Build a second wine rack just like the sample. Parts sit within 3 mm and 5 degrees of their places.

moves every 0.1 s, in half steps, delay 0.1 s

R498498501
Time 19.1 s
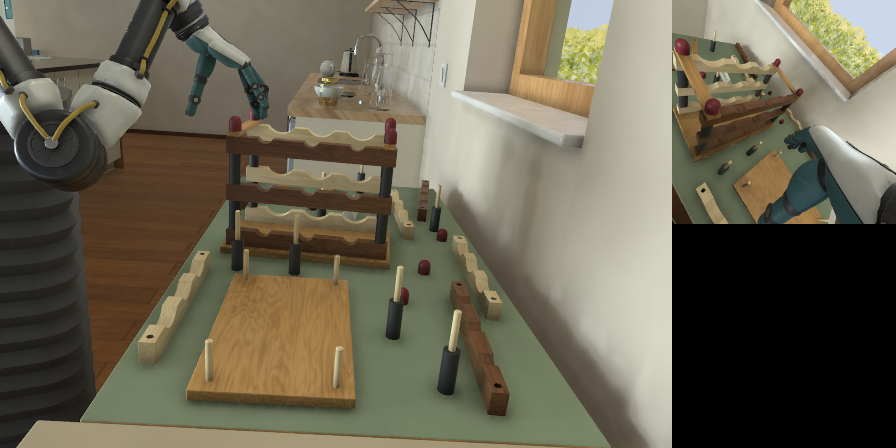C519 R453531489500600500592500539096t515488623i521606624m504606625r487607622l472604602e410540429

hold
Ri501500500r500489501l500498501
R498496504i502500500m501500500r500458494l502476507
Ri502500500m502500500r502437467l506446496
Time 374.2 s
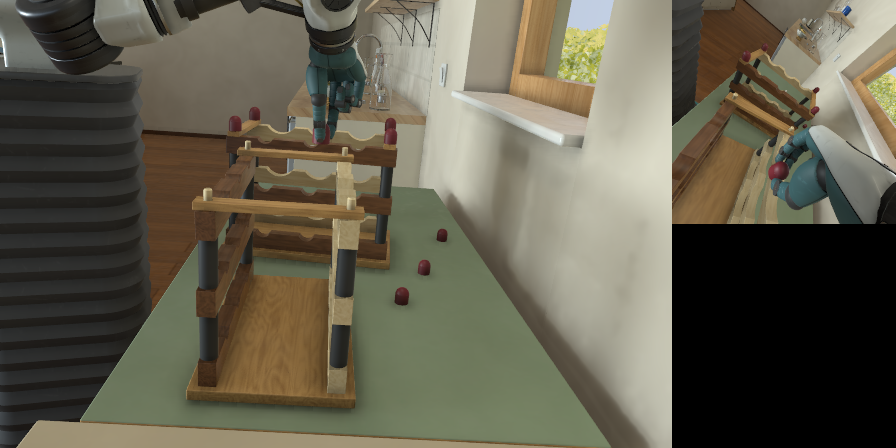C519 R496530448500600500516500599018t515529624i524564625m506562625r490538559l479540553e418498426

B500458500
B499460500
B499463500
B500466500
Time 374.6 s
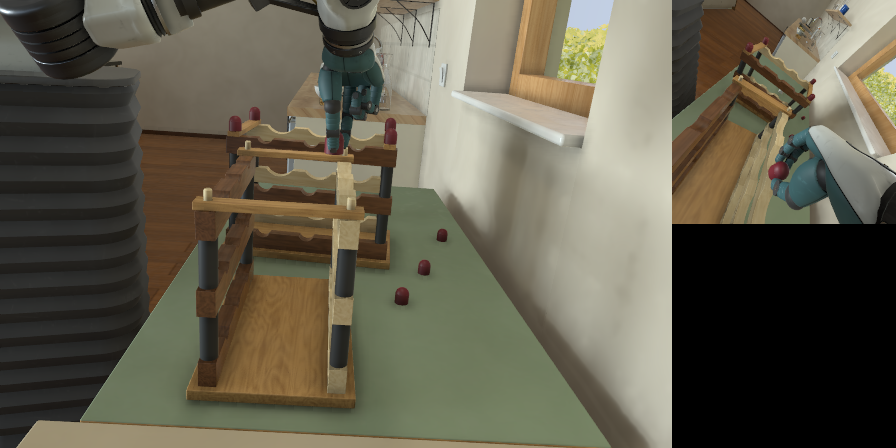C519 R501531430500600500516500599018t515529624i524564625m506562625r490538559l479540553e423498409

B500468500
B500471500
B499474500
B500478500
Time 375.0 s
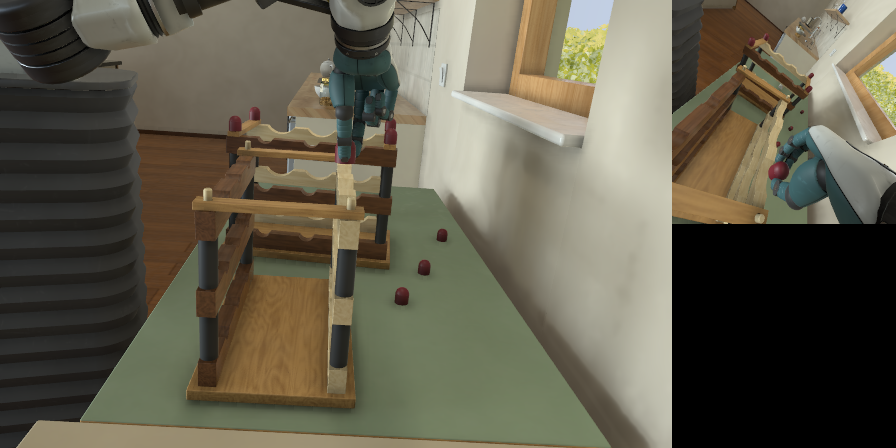C519 R505530417500600500516500599018t515529624i524564625m506562625r490538559l479540553e426498395

B500482500
B500486500
B500490500
B500493500
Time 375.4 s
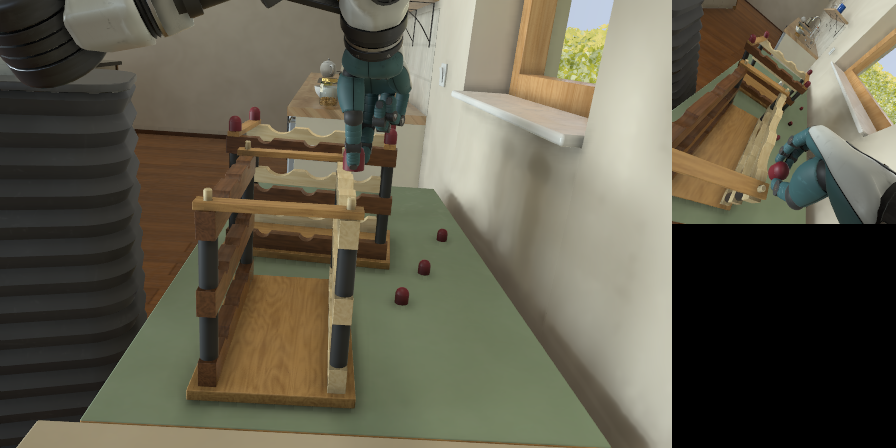C519 R507530409500600500516500599018t515529624i524564625m506562625r490538559l479540553e428498388

hold
hold
hold
R496496493
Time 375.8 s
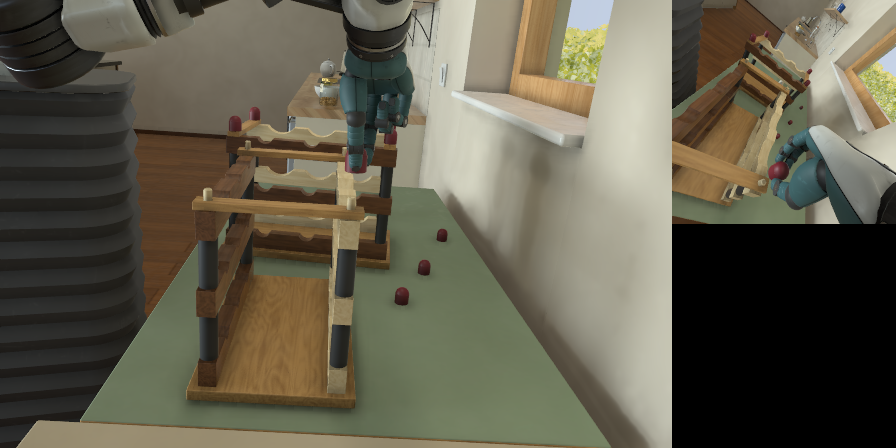C519 R507530408500600500516500599018t515529624i524564625m506562625r490538559l479540553e429498386

R494496482
hold
R496496493
hold
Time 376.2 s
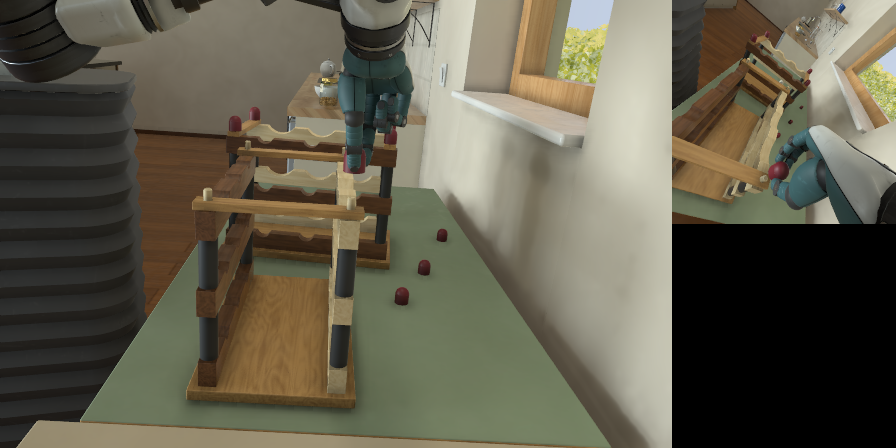C519 R507530405500600500516500599018t515529624i524564625m506562625r490538559l479540553e428497385

hold
hold
hold
hold
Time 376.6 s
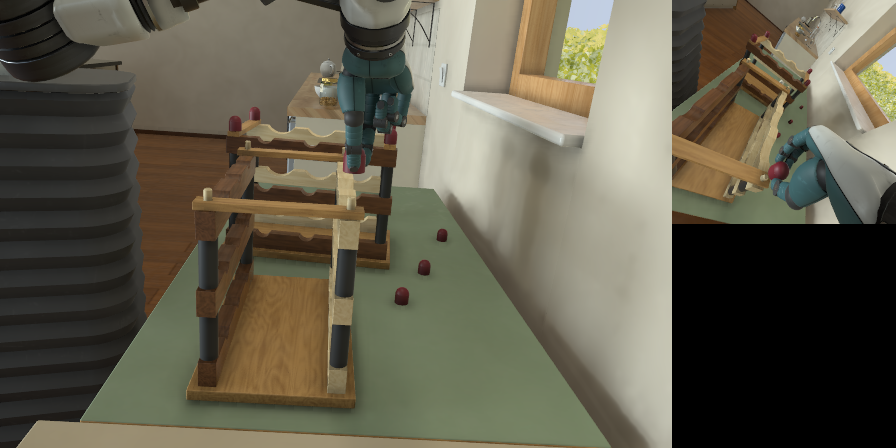C519 R507530405500600500516500599018t515529624i524564625m506562625r490538559l479540553e428497385

R498510501501500502500
R498522501500500504500
R499530503500500507500
R499528503
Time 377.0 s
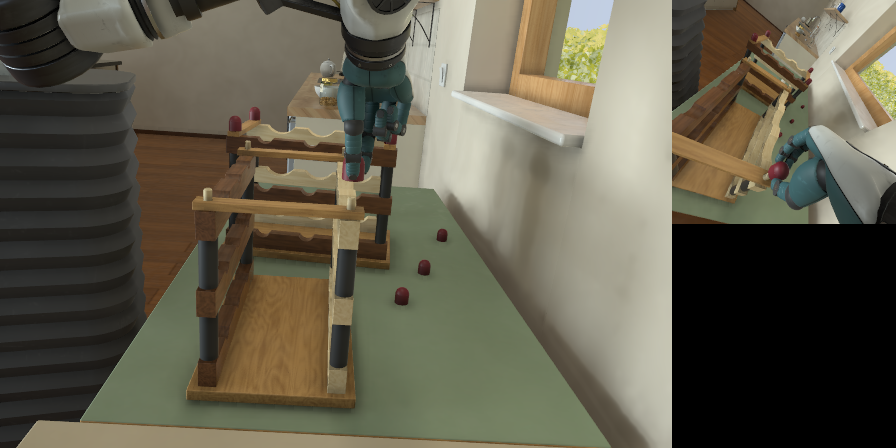C519 R507533405498600500516500599018t515529624i524564625m506562625r490538559l479540553e429498386

R499522503
R498514501
R498510501500500500500
R497512502
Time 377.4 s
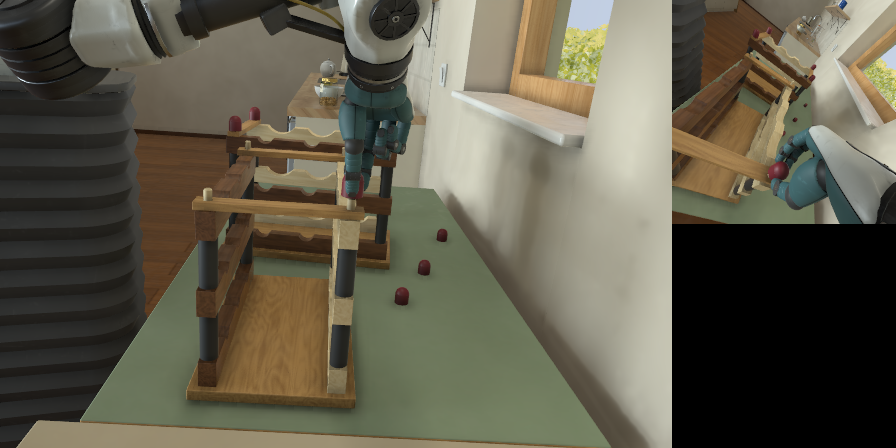C519 R507538405497600500516500599018t515529624i524564625m506562625r490538559l479540553e430501388

R497512502
R497510502
R498510501
R498510501
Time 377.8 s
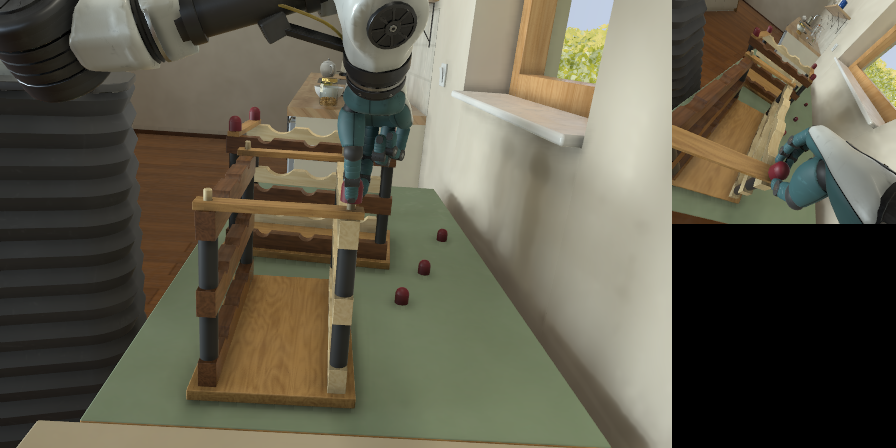C519 R507539405497600500516500599018t515529624i524563625m506561625r490538559l479540553e430502388

hold
hold
hold
R498502504t501513497i499493498m500494498
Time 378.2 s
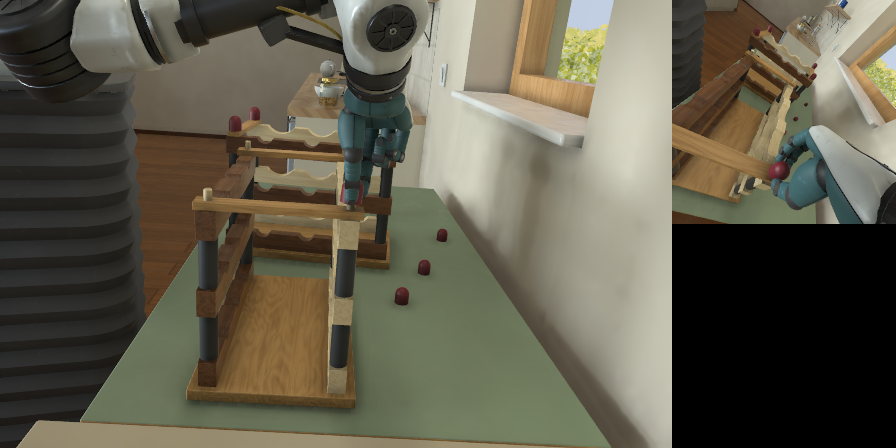C519 R507540405497600500516500599018t515529624i524563625m506561625r490538559l479540553e430502389

R499498503t500504499i500498499m500498499
R499496503t500499500i500501500m500501500
Rt500497500i500503500m500503500
R498492504t500495500i500505500m500505500
R498484504t500491500i500509500m500512500r500500502l500500502
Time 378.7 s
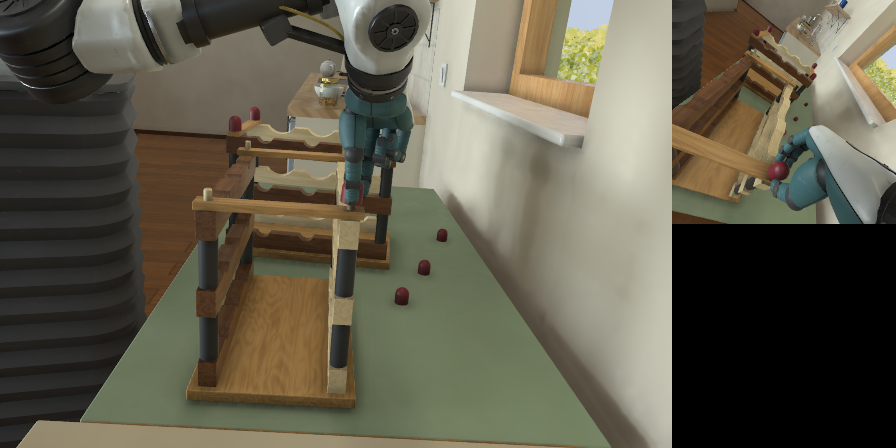C519 R507540405496600500516500599022t515527624i524565625m506563625r490538559l479540553e430502389

R497470502t500494500i500507500m500509500r500501505l501499503
R496456498l500500505
R494444471499510498500
R489438439499520498500l500500502
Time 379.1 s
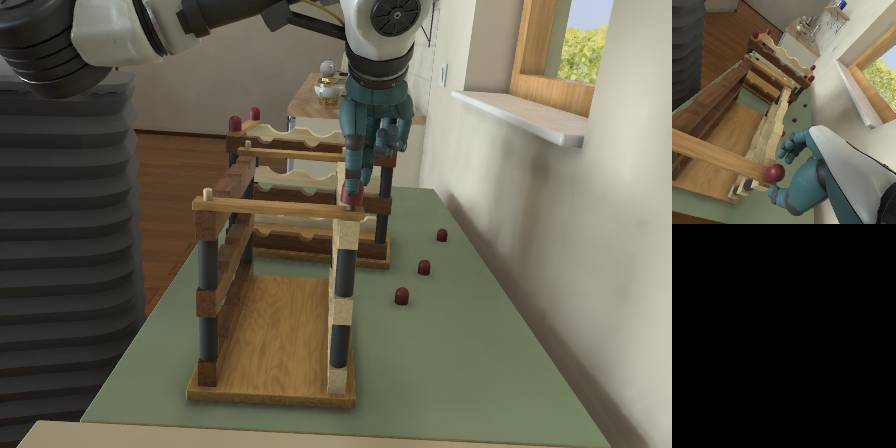C519 R507535405497600500516500599038t515520624i524573625m506573625r490539563l479539557e430500388

R488444409499530498500r500501501l501500501
R489452395501536497500r500501501
R493462397501536497500r500501501l500500501
R494468411499532498500r500501501
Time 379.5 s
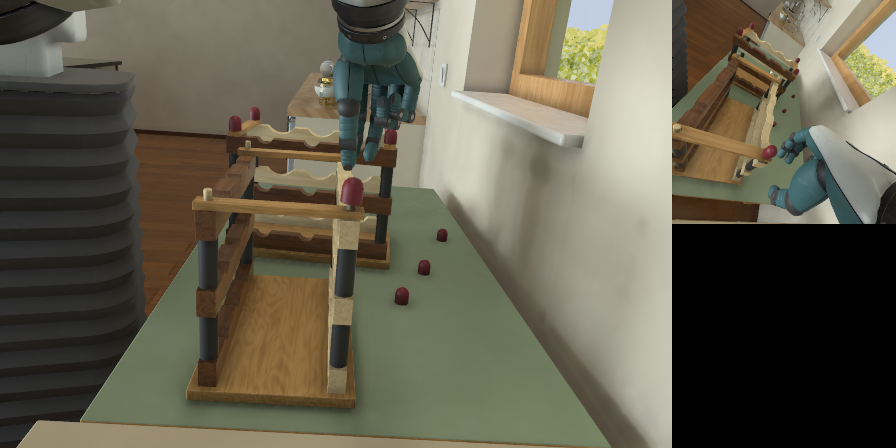C519 R506526390498600500533500594039t515520624i524574625m506573625r490540565l479539559e424487378

R494476431499524498500
R494480450499518498500r500500501
R495488473
hold
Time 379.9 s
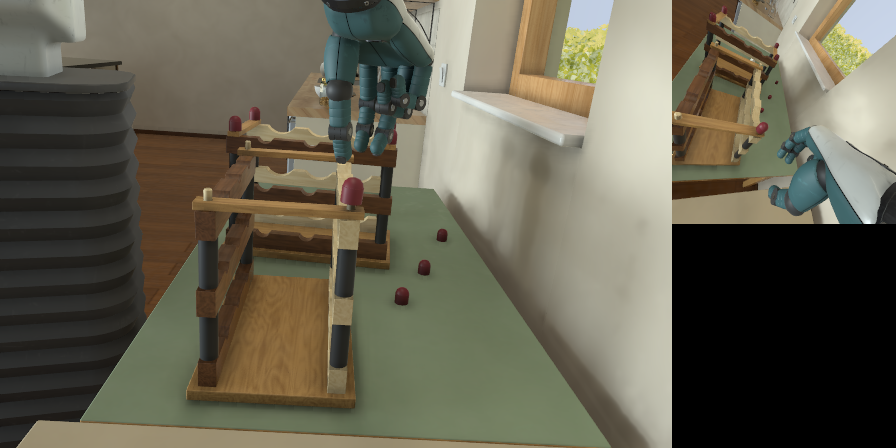C519 R505521375499600501549500587039t515520624i524574625m506573625r490540566l478539560e420478374

hold
hold
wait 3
R496496505
hold
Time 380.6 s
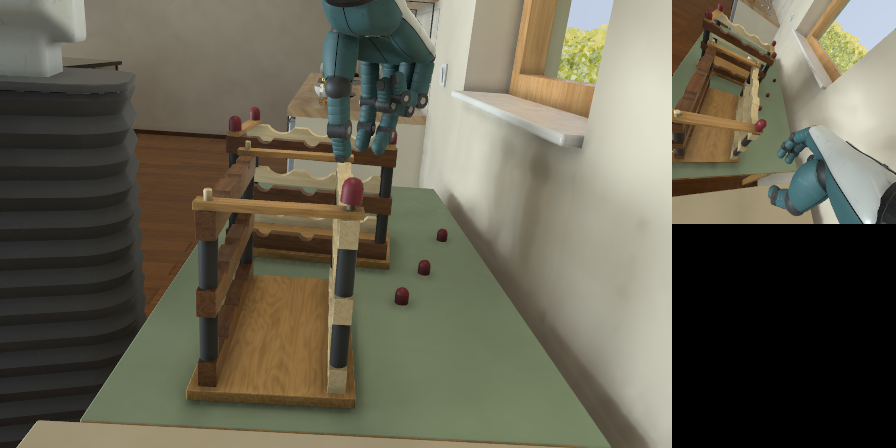C519 R505520373499600501550500586039t515520624i524574625m506573625r490540566l478539560e420477374

R495496503
hold
hold
hold
